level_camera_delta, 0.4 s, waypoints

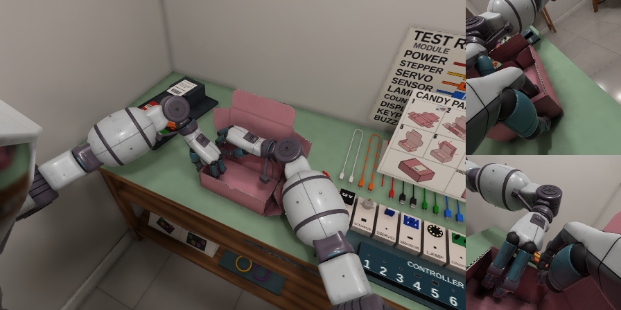R -29 671 668, -52 77 37, -62 -64 45, 4, tips 21 46 153, 30 70 154, 6 70 154. L -80 735 612, 0 100 -1, -88 1 47, 6, tips 22 -47 152, 30 -72 154, 5 -74 153. Base. Camera 1558, 1 72 69, 100 -1 0

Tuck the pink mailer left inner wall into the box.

R500527500500500500496t500500500i500500500m500499499 L500504500500500500494t502496499i500504499m500501500 B500500500
